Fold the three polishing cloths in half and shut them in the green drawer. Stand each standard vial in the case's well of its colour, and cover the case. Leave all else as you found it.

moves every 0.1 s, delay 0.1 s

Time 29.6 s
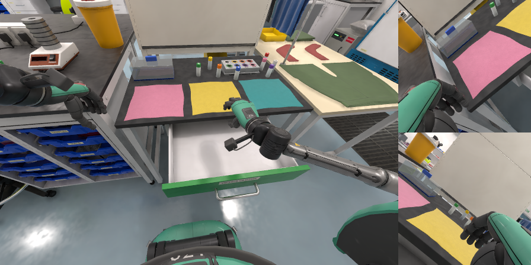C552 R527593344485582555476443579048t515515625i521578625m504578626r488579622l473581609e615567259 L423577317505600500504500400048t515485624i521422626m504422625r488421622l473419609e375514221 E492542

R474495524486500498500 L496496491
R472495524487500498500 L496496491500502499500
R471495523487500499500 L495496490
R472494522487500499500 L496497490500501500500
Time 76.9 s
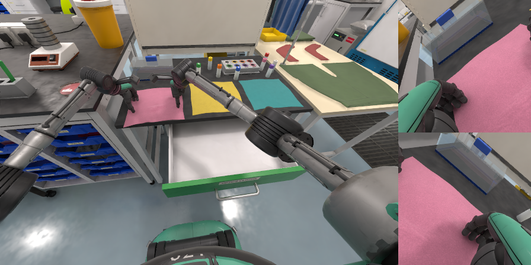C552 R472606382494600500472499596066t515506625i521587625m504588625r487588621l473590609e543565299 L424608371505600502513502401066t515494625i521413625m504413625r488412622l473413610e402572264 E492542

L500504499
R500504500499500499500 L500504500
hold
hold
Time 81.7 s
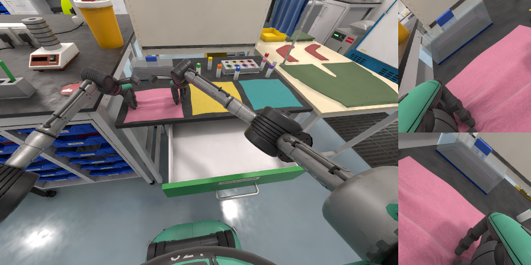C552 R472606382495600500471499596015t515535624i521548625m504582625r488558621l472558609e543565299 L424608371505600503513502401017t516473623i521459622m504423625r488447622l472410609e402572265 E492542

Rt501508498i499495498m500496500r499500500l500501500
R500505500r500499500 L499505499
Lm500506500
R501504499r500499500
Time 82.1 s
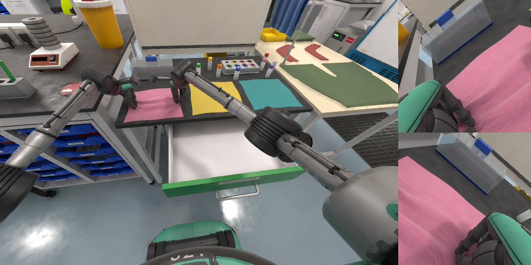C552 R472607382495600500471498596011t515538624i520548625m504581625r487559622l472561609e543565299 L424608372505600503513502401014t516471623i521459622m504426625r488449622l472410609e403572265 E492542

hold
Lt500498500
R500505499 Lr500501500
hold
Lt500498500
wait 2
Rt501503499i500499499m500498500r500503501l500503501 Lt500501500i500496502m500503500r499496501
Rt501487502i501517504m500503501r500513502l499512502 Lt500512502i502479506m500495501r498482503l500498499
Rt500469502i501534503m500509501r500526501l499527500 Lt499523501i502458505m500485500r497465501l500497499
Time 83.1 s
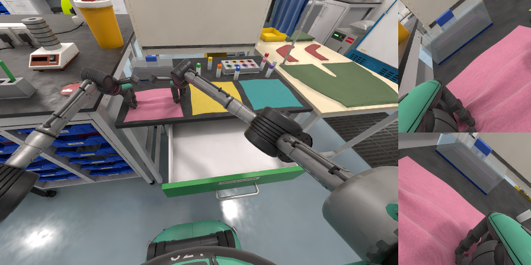C552 R472607382495600500471498596017t515535624i521553626m504582625r487566623l471569611e543565299 L424608371505600503513502401022t516474624i522448626m504425625r486440624l472410609e402572265 E492542

Rt500463501i500538501m500511501r500529499l500525499 Lt499526501i501456502m500482500r499466500l500496499
Rt500465499i500537498m500511500r500521498l501520497 Lt499527500i499465498m500482500r499476498l501497499
Rt501474496i500534494m500505499l502509497 L499507501t500513499i498470494m500492499r502490498l501498499
Rt500490498i500525494r500504499 Lt500503500i498476494m500499500r501494498
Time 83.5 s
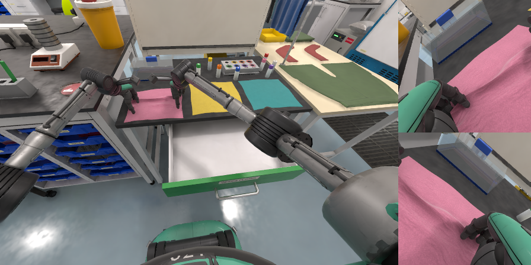C552 R472607382495600500471498596081t516495623i520592624m504591624r487592622l473591608e543565299 L424608371505600502513501401073t514499624i521416625m503406625r486410622l473408608e402572265 E492542

Rt500500499m500504501 Lt501501500i498479494r502497499
Rt500506501m500502501r500501500 Li499480496
Rt500506501i500505499 Li499486497m501502500
Ri500501501 L499505500i501503502
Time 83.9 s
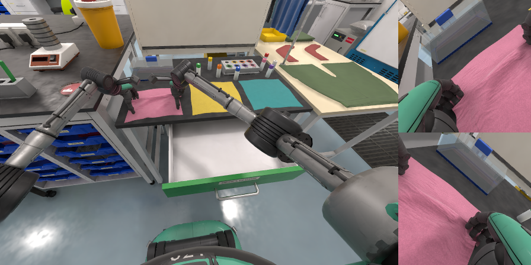C552 R472607382495600500471498596083t515499624i521602622m505593625r487593621l473591609e543565299 L424608371505600502513501401083t515499624i520395621m504407625r488407622l473409608e403572265 E492542

Ri500498502m499501501 Li501510504m500501500
Ri501496502 Li501512504
Ri501494502
Ri501494502 Lm500502501
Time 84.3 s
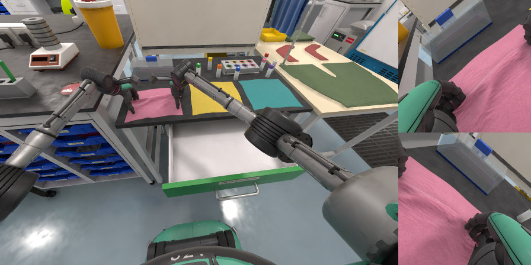C552 R472607382495600501471498596080t515501624i521598624m505592625r487593621l473591609e543565299 L424608371505600502513501401077t515499624i521407625m504407625r488407622l473409608e403572265 E492542

Ri500494502
R502501500i500494501 L499501500
R502497500m499502501 L499497500
R501494501i499496500l499503499 L500494500
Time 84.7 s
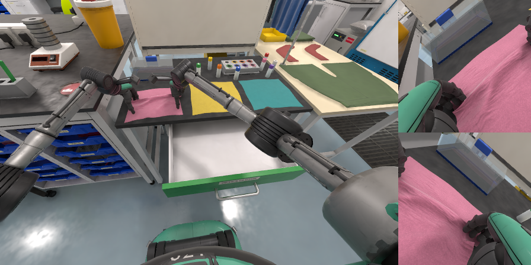C552 R472606381495600500471499596077t515501624i522592625m504594626r487593621l473591608e543565299 L424608371505600501513501401077t515499624i521407625m505408626r488407622l473408608e402572265 E492542

R500491501i499499500m499500500 L500491500t500499500m499501500
R500493500i500501500m500499500 L500493499m500499499
R500497499m500498499
L500500500
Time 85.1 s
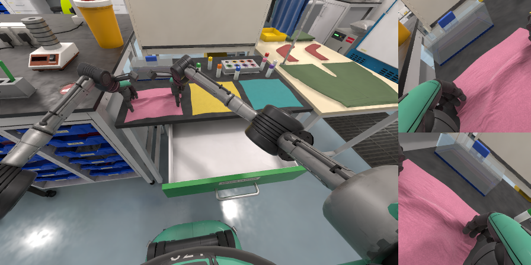C552 R472604381495600499472499596076t515501624i521592625m503593625r487593621l472593608e543564299 L424605371505600501513501401076t515499624i521407625m504408625r488407622l473408608e402571265 E492542

hold
R500500500
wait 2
Lt500503500i499497501m500512497r500505500l500499500
Lt500508500i497492500m500535484r500528492l501515503
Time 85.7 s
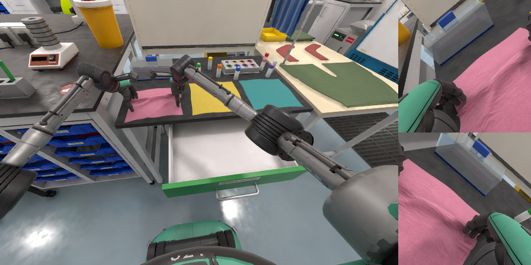C552 R472604381495600499472499596076t515501624i521592625m504592625r487593621l472593608e543564299 L424605371505600501513501401076t515499624i521407625m504408625r488408622l473408608e402571265 E492542

Lt500511499i495489499m501543465r501548470l505542493
Lt500510498i496491498m502534455r502544453l507553467
Lr502523454l504535453
Lr500506474l501511460
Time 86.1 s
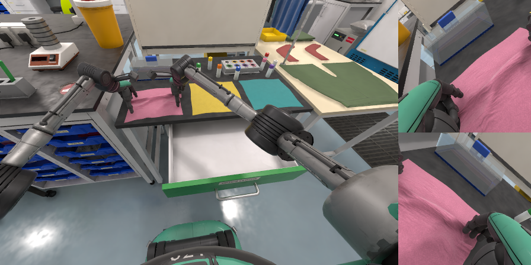C552 R472604381495600499472499596076t515501624i521592625m503592625r487593621l472593608e543564299 L424605371505600501513501401070t515510623i516396624m506455584r489458584l479459590e402571265 E492542

Lm500501495r501501494l500499483
Lt500501500r500500498l500498495
Lr501500498l500499497
Rt500499500i499502500m500497500r500499500 Lr500500498l500500498
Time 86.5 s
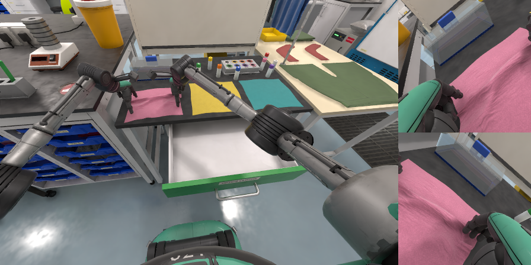C552 R472604381495600499472499596076t515501624i521592625m504592625r487593621l472593608e543564299 L424605371505600501513501401070t515512623i516397625m506457575r490460568l478461561e402571265 E492542

Rt500495500i498506500m500483494r500489500l500496501 Lr500500498
Rt500491500i496510499m501460476r501463486l503473502 Ll501500499
Rt500489499i495511498m502458459r502450462l507449484
Rt500491499m503471458r502462452l506452459
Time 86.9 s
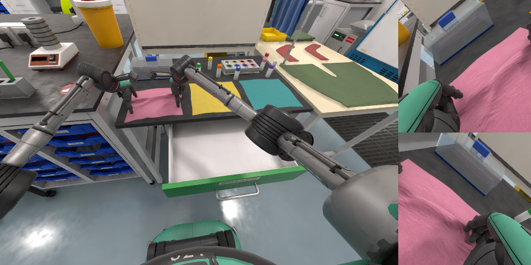C552 R472604381495600499472499596072t515494624i518600625m503562611r488567615l474576611e543564299 L424605371505600501513501401070t515512623i516397625m506457575r490460566l479461560e402571265 E492542

Rr502484460l503475454
Rr501497480l501495470
Rm500500496l500501489
Rr500500498
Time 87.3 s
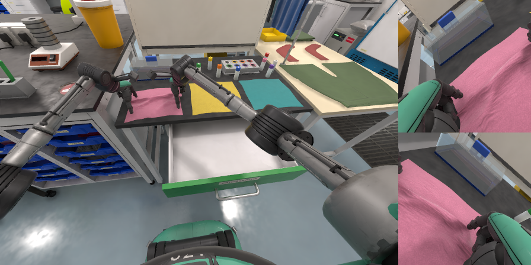C552 R472604381495600499472499596072t515488623i515605624m506543575r490540567l479538563e543564299 L424605371505600501513501401070t515512623i516397625m506457575r490460566l479461559e402571265 E492542

Rm500500499r500500499l501500498
Rl501500498 L500500500501500500500
R499500500503501501500 L500500500503500501500
R498500501506501501500 L500500501506500501500
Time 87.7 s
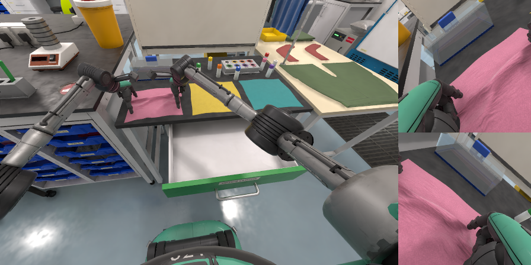C552 R472604382495600501472498596072t515488623i515605624m506543574r490540566l479538561e543564299 L424605371505600503513502401071t515512623i516397625m506457575r490460566l479461559e402571264 E492542

R498501501508501501500 L500500502508500501500
R498500501508501501500l500501499 L500499502508499501500
R498501501508502501500 L500500501508499501500
R498500501507502502500 L500500501507500501500
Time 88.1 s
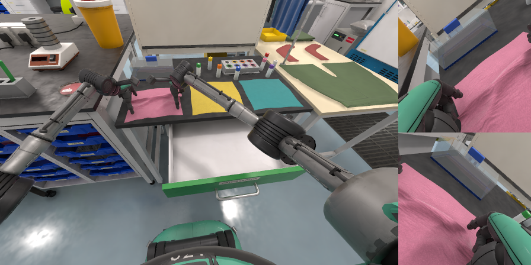C552 R471604383493599512474487596072t515488623i515606624m506543574r490540566l479539560e546568298 L424605372503599514514514402071t515512623i516397625m506457575r490460566l479461559e400574261 E492542

R499500500504501501500
R500500500502500500500 L500500501502500500500
hold
hold
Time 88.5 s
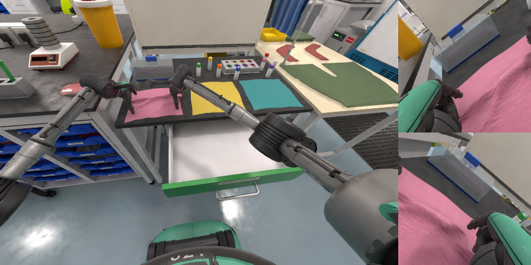C552 R471604383493598516475483595072t515488623i515606624m506543574r490540566l479539560e547569297 L424606373503598518513518403071t515513623i516397625m506457575r490460566l479461559e400575260 E492542

hold
L500500499
R500500500
R500501500 L500501500
L500501500
R500502500 L500501500
R500502500 L500501500
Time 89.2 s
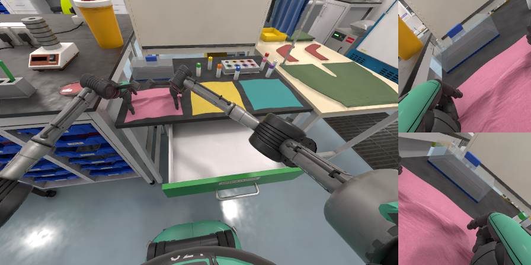C552 R471605383493598516475483595072t515487623i515606624m506543574r490540566l479539560e547569297 L424606373503598518513518403071t515513623i516396624m506457575r490460566l479461559e400575260 E492542

R500502499 L500502500
R500502498 L500502499
R501502497 L500502497t500499500
R502502496 L500502495
R502502495t501499500 L500502494
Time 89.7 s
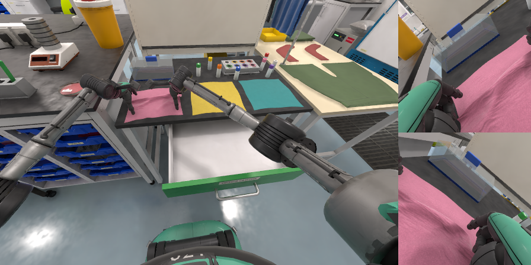C552 R471605382493598516475483595071t515489623i515606624m506543574r490540566l479539560e547569297 L424606372503598518513518402068t515510623i516396624m506457575r490460566l479461559e400575259 E492542

R501502494 L500502494t500502499
R501503494t501497499 L500502494t500504498
R502503494t501495498 L501502494t500506498
R502503493 L501502493
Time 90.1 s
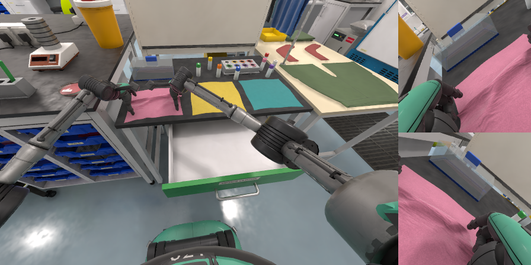C552 R471605380492598516475483595067t515492624i515606624m506543574r490540566l479539560e549571297 L424606370503598518513518402066t515508623i516396624m506457575r490460566l479461559e398576257 E492542

R502503493t501493498 L500502493t500504499
R502502493t501494498 L500502493t500502499
R502503493t501493498 L500502493t500501500
R502503493t500493497 L501502493t500500501
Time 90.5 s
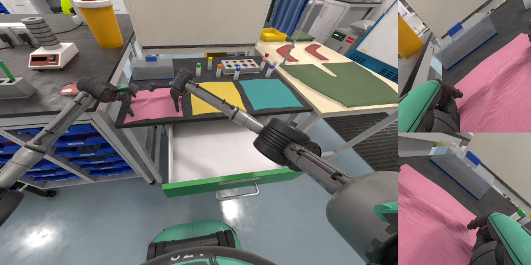C552 R472605378492598516475483595070t516489624i515606624m506543574r490540566l479539560e551572296 L424606367503598518513518402065t516507623i516396624m506457575r490460566l479461559e397576255 E492542

R502503493 L501503493t500500501
R502503493 L500503493t500502499
R502502494 L500503493t501505498
R501502494t499496499 L500503493
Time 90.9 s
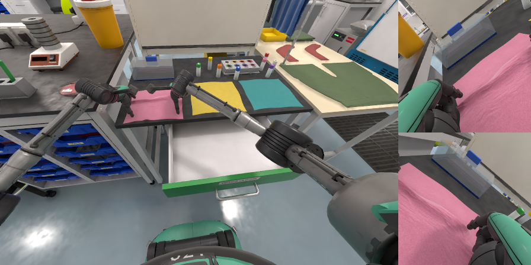C552 R473605375492598516475483595073t516486622i515606624m506543574r490540566l479539560e553573295 L425606365503598518513518402059t516501624i516396624m506457575r490460566l479461559e396576254 E492542

R501503494t499497499 L500503493t500507499
R502503494 L501502494
R502503494 L501502495
L500503496
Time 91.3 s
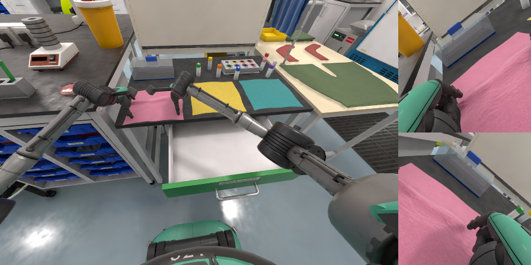C552 R473605374492598516475483595072t515488623i515606624m506543574r490540566l479539560e554574295 L425606363503598518513518402061t516502624i516396624m506457575r490460566l479461559e395576252 E492542

R501503498
hold
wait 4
R500500499t500507501i500488502 L500499500t498494501i499505501
R500496501t500513501i500483502 L500496501t498489500i499511501
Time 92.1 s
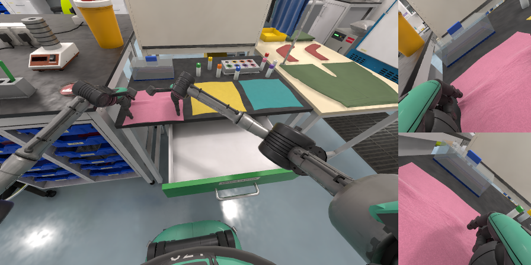C552 R473605373493598516475483595070t515488623i515603624m506543574r490540566l479539560e554574295 L425606362503598518514517402059t517501625i516398625m506457575r490460566l479461559e395576252 E492542

R500492502t500515501i500484501 L500492502i499512501
R500490504i500488500 L500489504
R500493505499500500500i500495500 L500492505499500500500i500508499
R500497506497501501500t499503498i499496500 L500497507497500499500t500499500i500499500
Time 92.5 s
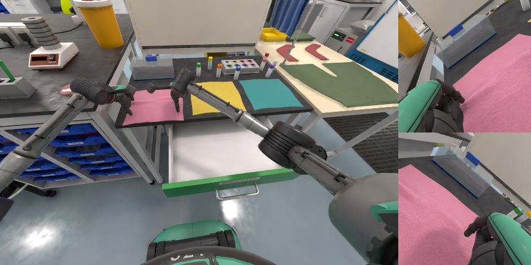C552 R473602374493598516475483595046t516504625i515586625m506543574r490540566l479539560e553572296 L425603364503598518513517402042t515490625i515410626m506457575r490460566l479461559e395575254 E492542

R500499507496501501500t499503500 L500500509496500498500t501492499i501504500m500500498r500500499l500500499
R500500508495501500500t500506500i500499500 L500500510496501498500t500499500i500502500m500500499r500500501l500500501
R500500508495501500500t500504500i500497500l500500499 L500500510496501499500t500501500i500502500l500500501
R501500508496501500500t501508500i501491500m500500498r500501498l500500498 L500501510496500499500i500503499m500500501r500500501
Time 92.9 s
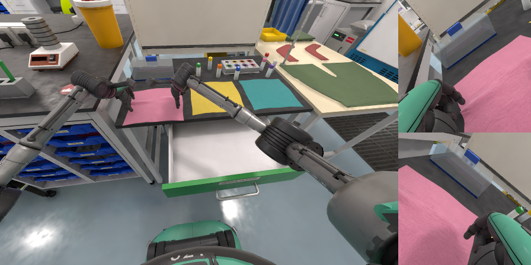C552 R473602377492599510476489597041t515508624i515583625m506543574r490540566l479539560e550570297 L424603367505599512513512402036t515487624i515414626m506457574r490460566l479461560e398574259 E492542

R501500507496500501500t500499500i500499500m501500500r500501500l500500499 L500501509496500499500t500497500i500503500r500500499l500500499
R501500507496500501500t500501500i500503500m500500501 L501500509496500498500t501489499i501509500m500500498r500500497l500500497
R500500506496501500500t500498500m500500501r500500501l500500501 L500501507496500498500t500499500i500502500m501500500r500500499l500500499
R499502504496501500500 L500501506496500499500t500505500i500499500m500500501r500500501l500500501
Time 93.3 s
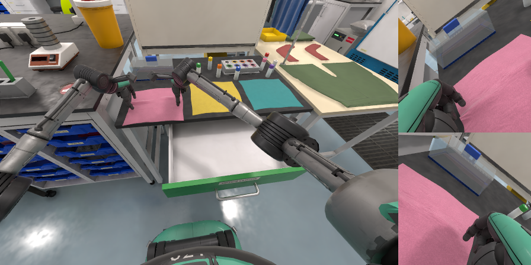C552 R473602380492600503477495597038t515510624i515582625m506543575r490541566l479539559e547567298 L425603371508600506513505401029t516482624i515420626m506457573r490460564l478461558e402572264 E492542

R500504502497501500500 L499503503497500500500m500500501
R501505501498501500500 L500505501498500500500
R500506500499500500500 L500507500
R500507500 L500507500
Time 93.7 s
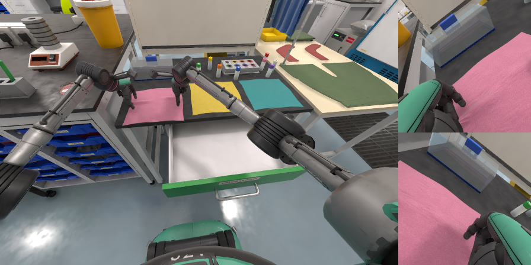C552 R474604381492600499478499598039t515510624i515583625m506543574r490541566l479539560e545566298 L425605372508600502513501401038t515490624i515417626m506457574r490460566l478461560e403571265 E492542

L500505500
hold
hold
hold
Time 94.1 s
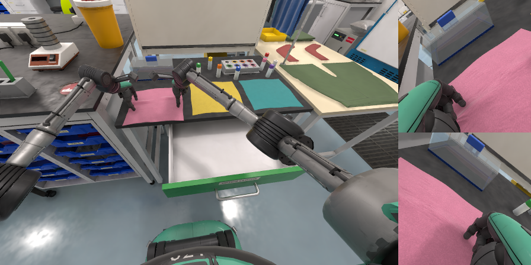C552 R474605381492600499478499598039t515510624i515583625m506543574r490541566l479539560e545567298 L425607372508600502513501401038t515490624i515417626m506457574r490460566l478461560e403572265 E492542

R500501499 L500500499
R500502499 L500502499
R500503500 L500503500
R500503500 L501503500
R500504500 L501503500
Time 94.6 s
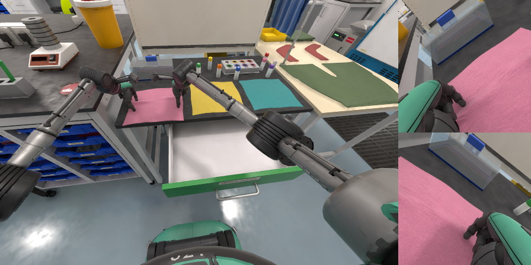C552 R473607381492600499478499598039t515510624i515583625m506543574r490541566l479539560e545567298 L425608372508600502513501401038t515490624i515417626m506457574r490460566l478461560e404572265 E492542

R500504499 L501503500
Rt500501500 L500504500
R500505500
L500505500
hold
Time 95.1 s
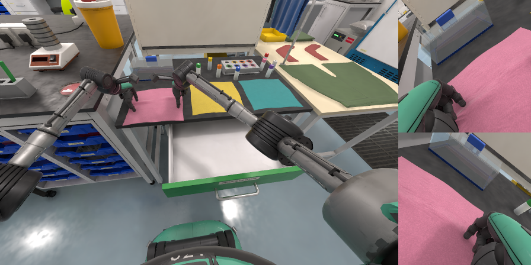C552 R473607381492600499478499597038t515510624i515583625m506543574r490541566l479539560e544567298 L425608372508600502513501401038t515490624i515417626m506457574r490460566l478461560e404572266 E492542

R500504500
hold
L500504500
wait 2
R500505500499500500500 L500505500500500499500
R500505501498500500500 L500505501498500499500
R500505501498500499500
Lt502500501
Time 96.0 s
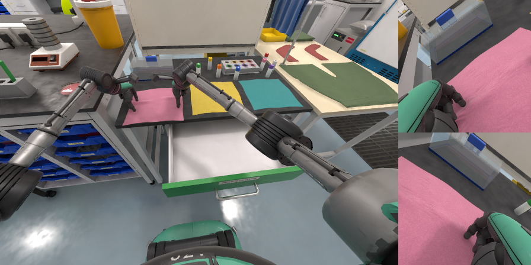C552 R473607381492600498478500597038t515511624i515583625m506543574r490541566l479539560e543567298 L425608373509600501513499401038t515490624i515417625m506457574r490460566l478461560e404572267 E492542

R500506500 L500506500t501500500
Li500499500
R500506500498500500500
Lt500499500
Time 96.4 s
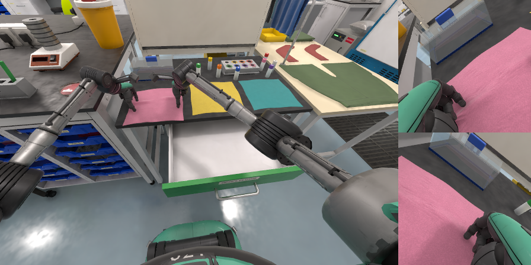C552 R473607381492600499478499597038t515511624i515583625m506543574r490541566l479539560e543567298 L425608373509600501513500401038t515490624i515417625m506457574r490460566l478461560e404572266 E492542

hold
Ri501500501
Li500499500
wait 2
L500507500
R500506500499500499500i501501500
Rt500505500i501496500 L500506500t500495500i500505500
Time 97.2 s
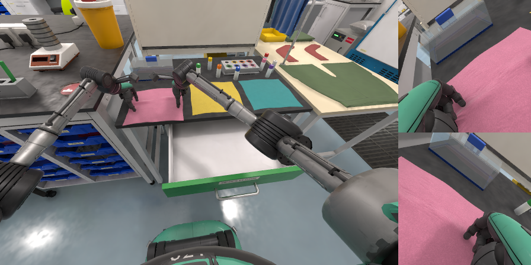C552 R473607381492600499478499597038t515511624i515583626m506543574r490541566l479539560e544567298 L425608373509600501513500401038t515490624i515417625m506457574r490460566l478461560e404572266 E492542

Ri500496500
R500506500
Rt500504500i500496500 L500507500t501500500
Rt500504500
Rt500504500i501500500 Li500501500
R500507500 L500506500t501494500i501505500r500500499l501500499
Lt501488499i501511499m500500497r500500497l501500497
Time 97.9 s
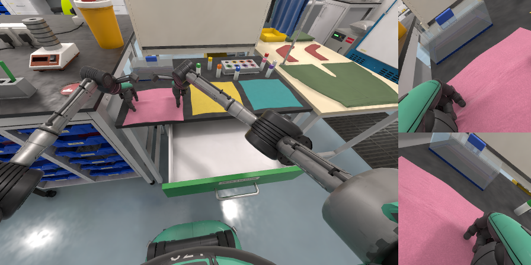C552 R473607381492600499478499597035t515513625i515583625m506543574r490541566l479539560e543567298 L425608373509600501513500401038t515490624i515417625m506457574r490460566l478461560e404572266 E492542

R500506500t500504500 L500507500t501484499i501516499
R500506500499500500500t500504500 Lt501484498i501515498m500500497r500500497
Ri500496500 Lt501484498i501513498m500500497r500500497l501500497
Rt501509499i501490499m500500497r500500497l500500498 Lt501484498i501510498m500500497
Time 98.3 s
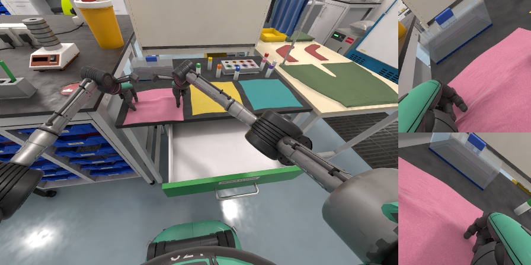C552 R473607381492600499478499597034t515515625i515584625m506543574r490541566l479539560e544567299 L425608372509600500513499401022t515483624i516434623m506457570r490460562l479461556e404572267 E492542

Rt501514498i501484499l501500497 L499506502t501483498i500507499m500500497r500500497
Rt501515498i501484499m500500497r500500497 Li500505499m500500497r500500497l500500498
R500507501t501514497i501486498m500500497r500500497l501501497 Lt501484498i500505500m500500497l500500498
R500507500t500509499i501485498m500500497r500500497 Lt501485497i501504499m500500497r500499497l500500498
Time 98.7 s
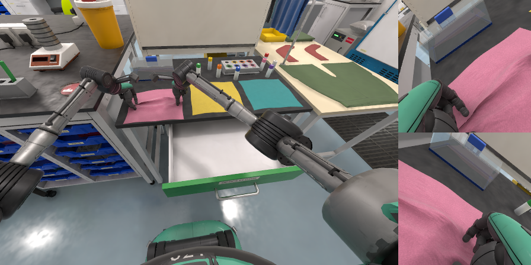C552 R473607381491600499478499597014t516530622i515574625m506544570r490541562l479540556e544567298 L425608372509600500513499401012t515476624i516440623m506457566r490461559l479461553e404572266 E492542

Rt500507499i502485498m500500497r500500497l501501498 Lt501485497i501504499m500500497l500499498
Rt500505499m500500497r500500497l500500498 L500505502t501486497i501504499m500499498
R500507499t500506499i501487498m500500497l500500498 Li500503500r499499499
Rt500505499m500500497r500501497l500500498 L500505501i500503500m500498499r499498499l500499499
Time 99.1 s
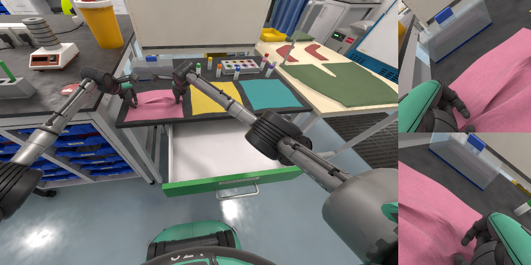C552 R473607382491600500478498597004t516537621i515567625m506544566r490540559l479540553e544567298 L425608372509600500513499401000t516464621i517444622m506456563r490459557l479460552e404572266 E492542

Ri501489498m500500497l500501498 Lt501494499i500504499
Rt500504499i502488497 Li500504499l500499499
Rm500501498r499501498 Lt500496500r500499499
Rt500503500i501489498l500501499 Li500504500
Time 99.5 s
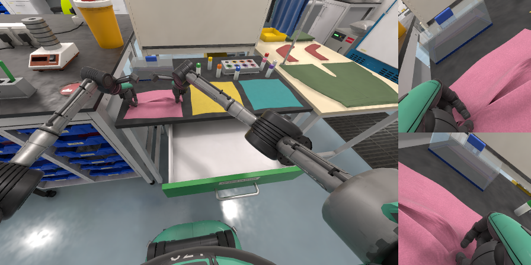C552 R473607381491600499478499597000t516541621i516562623m506544563r490542557l478541552e544567298 L425609372509600501513500401000t516460621i517445622m506455562r490458556l478458551e404572266 E492542

Lt500496499i500505499
Rt500502500r500501499 Lt501496499i501506499
R501507498t500504499i502490497 Lt501495499i501507498
hold
R501506498t501510496i503483494 Lt501488496i502513495
Rt501511496i503482494 L500504499t501486495i502515494
